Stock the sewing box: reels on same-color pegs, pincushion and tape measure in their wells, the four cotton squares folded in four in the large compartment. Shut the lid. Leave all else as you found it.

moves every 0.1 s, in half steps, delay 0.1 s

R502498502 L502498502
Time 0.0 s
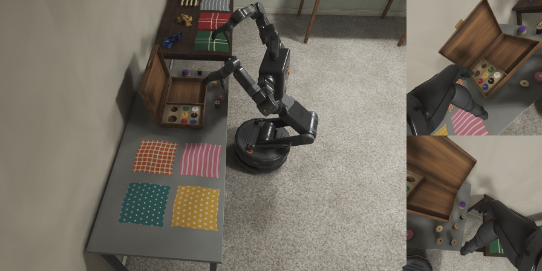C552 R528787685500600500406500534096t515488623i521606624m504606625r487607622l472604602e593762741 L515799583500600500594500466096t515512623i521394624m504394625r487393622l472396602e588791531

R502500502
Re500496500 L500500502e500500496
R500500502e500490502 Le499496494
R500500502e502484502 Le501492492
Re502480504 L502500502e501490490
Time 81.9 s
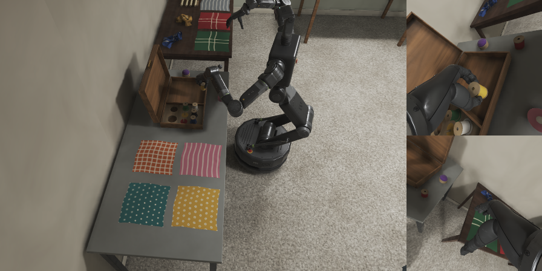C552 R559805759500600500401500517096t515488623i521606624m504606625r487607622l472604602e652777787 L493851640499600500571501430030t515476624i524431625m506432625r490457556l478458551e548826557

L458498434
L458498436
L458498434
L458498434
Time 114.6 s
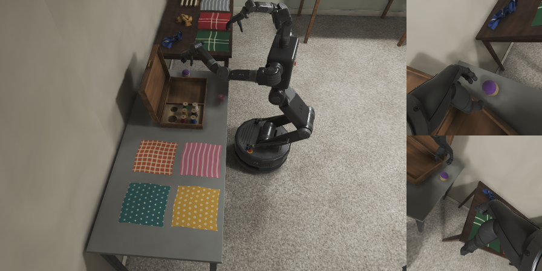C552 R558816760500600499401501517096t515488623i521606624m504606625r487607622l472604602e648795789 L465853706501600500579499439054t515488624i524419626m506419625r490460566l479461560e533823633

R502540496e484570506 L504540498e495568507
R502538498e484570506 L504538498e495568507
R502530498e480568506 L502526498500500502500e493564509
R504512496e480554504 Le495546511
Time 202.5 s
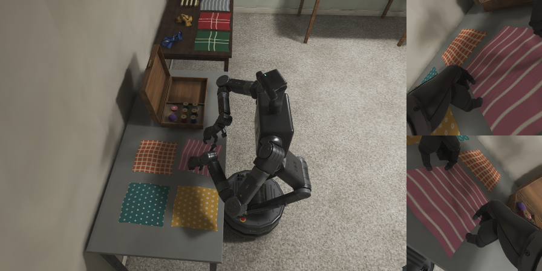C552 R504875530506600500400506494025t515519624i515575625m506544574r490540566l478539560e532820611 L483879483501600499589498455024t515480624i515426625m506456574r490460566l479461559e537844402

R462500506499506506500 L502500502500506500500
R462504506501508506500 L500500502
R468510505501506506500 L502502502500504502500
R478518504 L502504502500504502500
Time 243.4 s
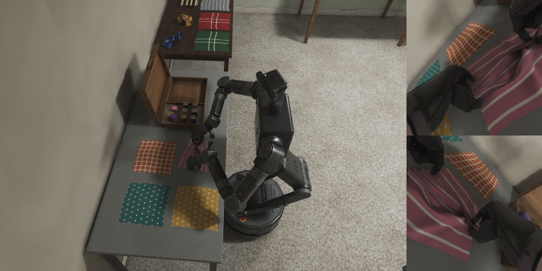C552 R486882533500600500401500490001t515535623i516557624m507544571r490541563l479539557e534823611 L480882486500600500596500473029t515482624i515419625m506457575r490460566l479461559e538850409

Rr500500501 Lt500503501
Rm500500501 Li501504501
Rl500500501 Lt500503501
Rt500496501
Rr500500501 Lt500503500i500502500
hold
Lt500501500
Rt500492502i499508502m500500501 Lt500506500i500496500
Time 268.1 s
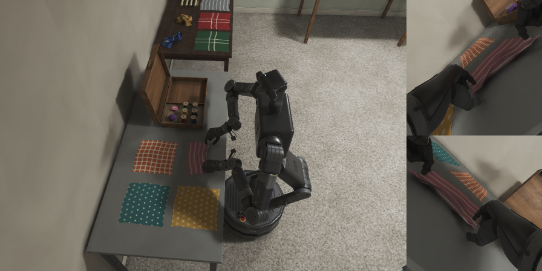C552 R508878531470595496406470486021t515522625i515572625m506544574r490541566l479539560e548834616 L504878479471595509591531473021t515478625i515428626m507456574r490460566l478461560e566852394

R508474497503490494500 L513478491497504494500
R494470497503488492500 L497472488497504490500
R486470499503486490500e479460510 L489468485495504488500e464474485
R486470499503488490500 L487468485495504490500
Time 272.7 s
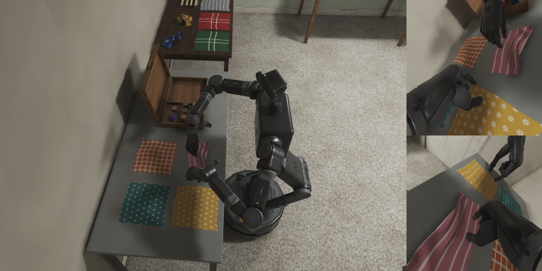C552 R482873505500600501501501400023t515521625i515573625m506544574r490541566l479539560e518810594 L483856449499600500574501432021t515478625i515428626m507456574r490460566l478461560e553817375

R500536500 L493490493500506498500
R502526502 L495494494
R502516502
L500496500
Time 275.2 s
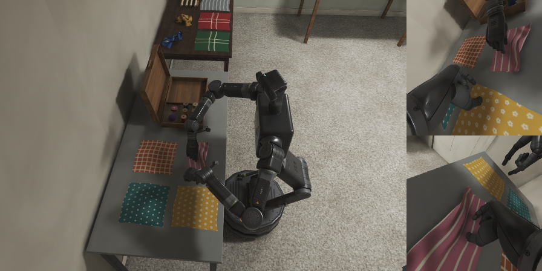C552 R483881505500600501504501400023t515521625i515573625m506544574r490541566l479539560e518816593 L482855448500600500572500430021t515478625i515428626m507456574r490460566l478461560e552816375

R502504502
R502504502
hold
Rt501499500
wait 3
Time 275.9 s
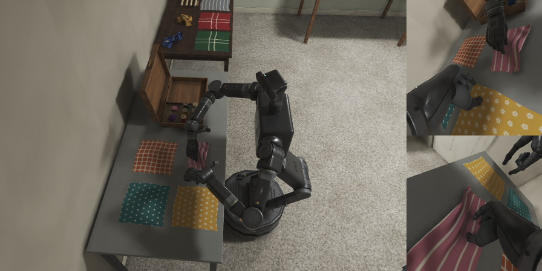C552 R483882505500600501504501400023t515521624i515572625m506544574r490541566l479539560e518816593 L482855448500600500572500430021t515478625i515428626m507456574r490460566l478461560e552816375

Rt500505500i499496500
hold
Ri500495500
R502502502t500505500i500494500
Rt500505500
Rt500505500i500494500
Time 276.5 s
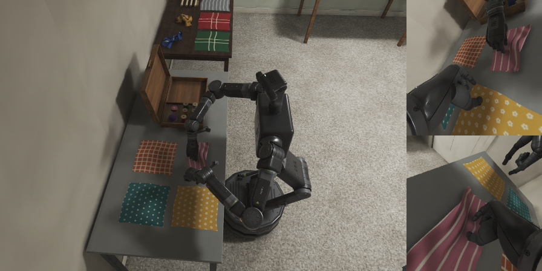C552 R483881505500600501504501400016t515525625i515568626m506544574r490541566l479539560e518816593 L482855448500600500572500430021t515478625i515428626m507456574r490460566l478461560e552816375

Rt501506500i501494500
Ri501494500
R502502504t500506500i501493500
Rt500506500i501493500
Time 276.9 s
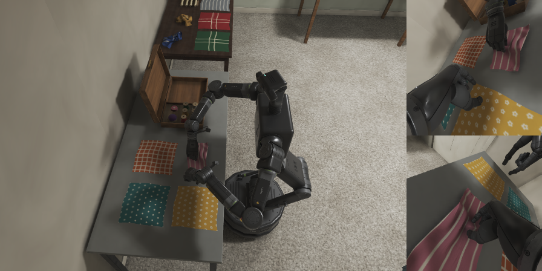C552 R483881505500600501504501400009t515529625i516561626m506544574r490541566l479539560e518816593 L482855448500600500572500430021t515478625i515428626m507456574r490460566l478461560e552816375

R502502502t500507500i501493500
Rt500507499i501493499
R502502502t500508499i501492499
Rt500508499i501492498
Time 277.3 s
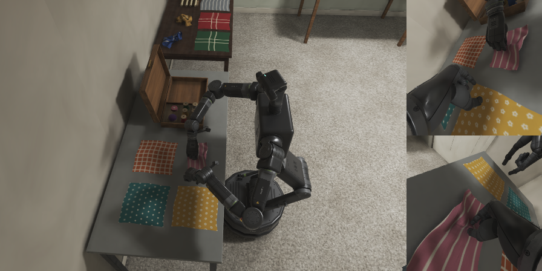C552 R483881505500600501504501400001t515534625i516555626m506544574r490541566l479539560e518816593 L482855448500600500572500430021t515478625i515428626m507456574r490460566l478461560e552816375

Rt500504499i500496499
Rt501514495i502486495m500500498r500500499l500500499
Rt503524490i505475489m500500497r500500497l500500497
Rt504530486i506469484m500500497
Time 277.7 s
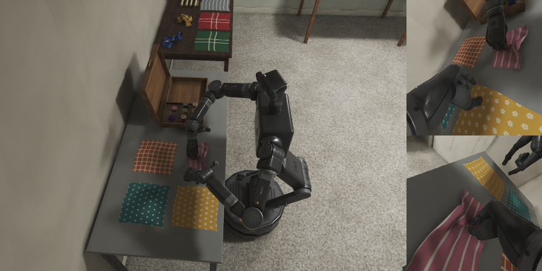C552 R483881505500600501504501400000t515538624i516553626m506544573r490541565l479539559e519816593 L482855448500600500572500430021t515478625i515428626m507456574r490460566l478461560e552816375

Rm500500497r500500497l501500497
Rm500500497r500500497l501501498
Rt504528487m500500497l501501498
Rm500500497r500500497l500500498
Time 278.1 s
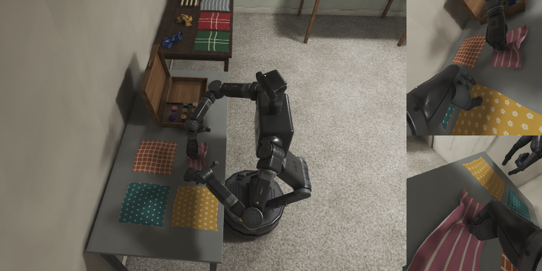C552 R482881505500600501504501400000t515539624i517553626m506544569r490540561l479540555e519816593 L482855448500600500572500430021t515478625i515428626m507456574r490460566l478461560e552816375

Rm500500497l500500498
Rm500500497r500501497l500500498
Rm500500497l500501498
R502498502m500500497r500501498l500501498
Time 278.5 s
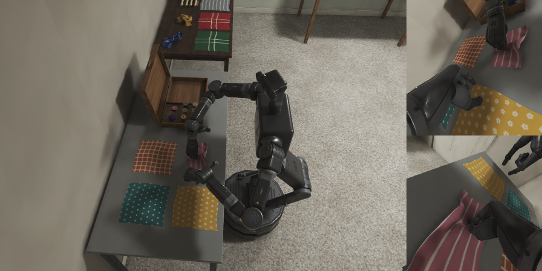C552 R482881505500600501504501400000t515539624i517553626m506544565r490541558l478540553e519816593 L482855448500600500572500430021t515478625i515428626m507456574r490460566l478461560e552816375

R502496502m500501498r500501498
R502494502l500501499
R502484502r500501499
R502474502r500501499
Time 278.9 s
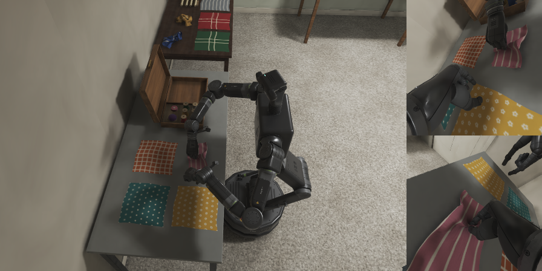C552 R483880505500600501504501400000t515538624i517553626m506545563r490542556l478542551e518815593 L482855448501600500572500430021t515478625i515428626m507456574r490460566l478461560e552816375

R502466502
R502462502
R500460502
R500460502
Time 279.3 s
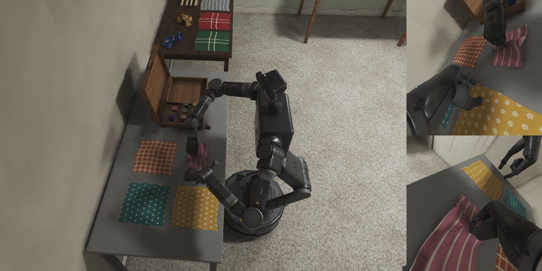C552 R483874505500600501504501400000t515538624i517553626m506545563r490543556l478542551e518812594 L482855448500600500572500430021t515478625i515428626m507456574r490460566l478461560e552816375

R502460502
R502460502
R502460502e496476504
R502460502e496476504
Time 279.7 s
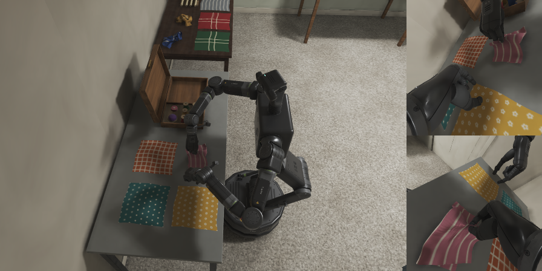C552 R482866505500600501504501400000t515538624i517553626m506545563r490543556l478542551e517808595 L482855448500600500572500430021t515478625i515428626m507456574r490460566l478461560e552816375

R502460502e498478504
R502460502e498480502
R502460502e498480502
R502462502e498482502
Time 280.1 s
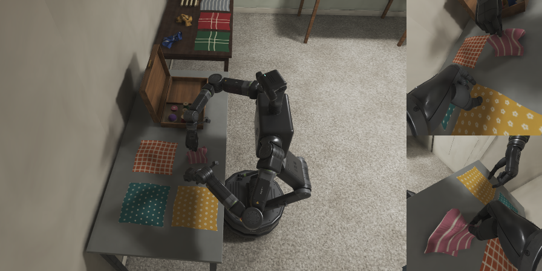C552 R483858505500600501504501400000t515538624i517553626m506545563r490543556l478542551e517803596 L482855448500600500572500430021t515478625i515428626m507456574r490460566l478461560e552816375

R500460502e498480502
R500460502
R502460502
R502460502
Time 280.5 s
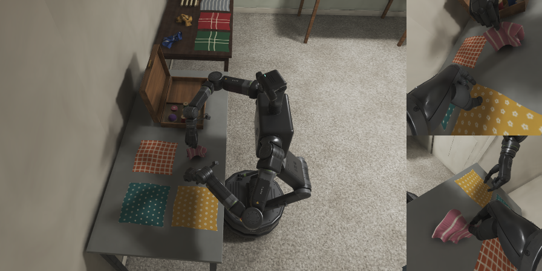C552 R482850505500600501504501400000t515538624i517553626m506545563r490543556l478542551e517799596 L482855448501600500572500430021t515478625i515428626m507456574r490460566l478461560e552816375

R502464502
R502472502
R502480502
R502486502
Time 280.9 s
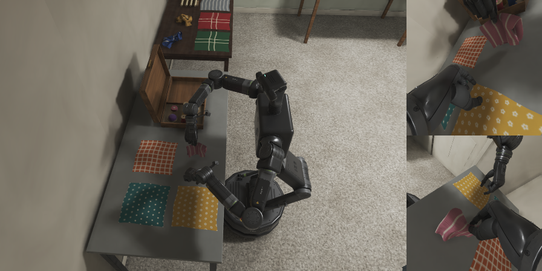C552 R482844505500600501504501400000t515538624i517553626m506545563r490543556l478542551e517797596 L482855448500600500572500430021t515478625i515428626m507456574r490460566l478461560e552816375

hold
hold
hold
hold
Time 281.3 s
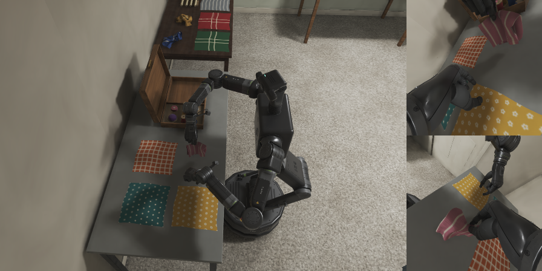C552 R482843505500600501504501400000t515538624i517553626m506545563r490543556l478542551e517797596 L482855448500600500572500430021t515478625i515428626m507456574r490460566l478461560e552816375

hold
hold
hold
hold
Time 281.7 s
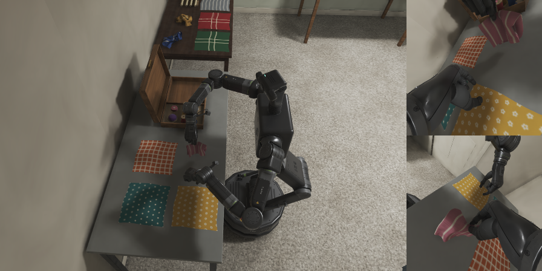C552 R482843505500600501504501400000t515538624i517553626m506545563r490543556l478542551e517797596 L482855448500600500572500430021t515478625i515428626m507456574r490460566l478461560e552816375

hold
hold
hold
hold
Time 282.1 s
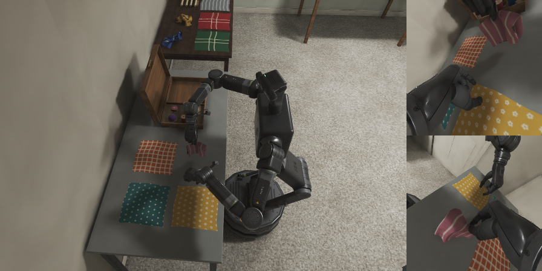C552 R483843505500600501504501400000t515538624i517553626m506545563r490543556l478542551e517797596 L482855448500600500572500430021t515478625i515428626m507456574r490460566l478461560e552816375

hold
hold
hold
hold
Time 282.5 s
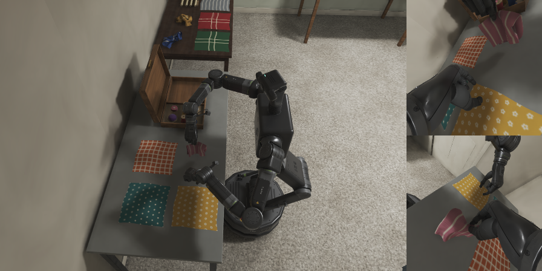C552 R483843505500600501504501400000t515538624i517553626m506545563r490543556l478542551e517797596 L482855448500600500572500430021t515478625i515428626m507456574r490460566l478461560e552816375

hold
hold
hold
hold
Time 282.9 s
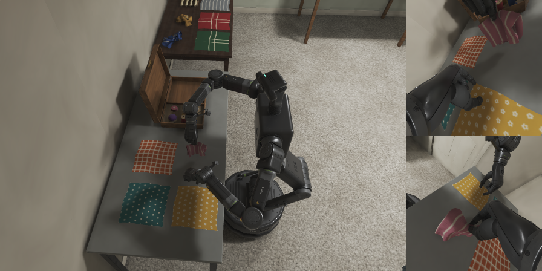C552 R482843505500600501504501400000t515538624i517553626m506545563r490543556l478542551e517797596 L482855448500600500572500430021t515478625i515428626m507456574r490460566l478461560e552816375

hold
hold
R503494506498502500500
R503488512498506500500
R502480520500510500500
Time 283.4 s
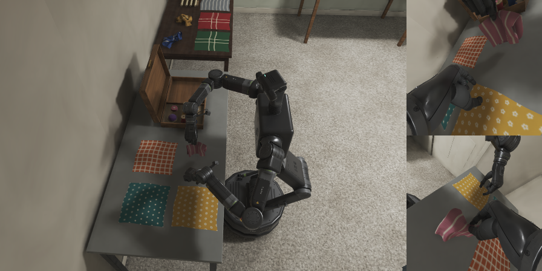C552 R483843505500600500503500400000t515538624i517553626m506545563r490543556l478542551e517796597 L482855448500600500572500430021t515478625i515428626m507456574r490460566l478461560e552816375

R501474528500514500500
R501468536500516500500
R502464540500520500500e522472536
R502462540500520500500
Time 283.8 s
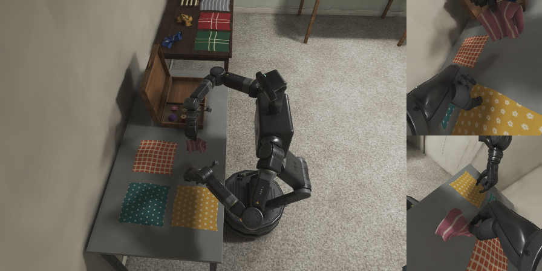C552 R483838511500600500493500400000t515538624i517553626m506545563r490543556l478542551e521792604 L482855448500600500572500430021t515478625i515428626m507456574r490460566l478461560e552816375

R502460542500520500500 L502498502
R502462544500520500500
R502464544500522500500
R502470546500522500500
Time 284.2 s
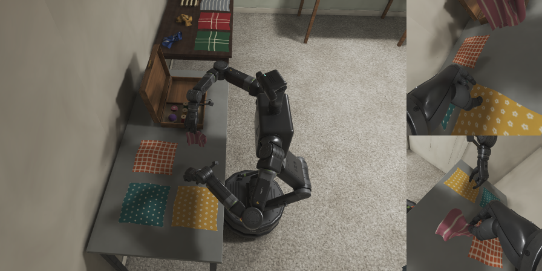C552 R483830520500600500478500403000t515538624i517553626m506545563r490543556l478542551e526788611 L482855448500600500572500430021t515478625i515428626m507456574r490460566l478461560e552816375

R503474548500522500500
R501480550500520500500
R501484552500520500500e535484535
R501490554500520500500e537486535
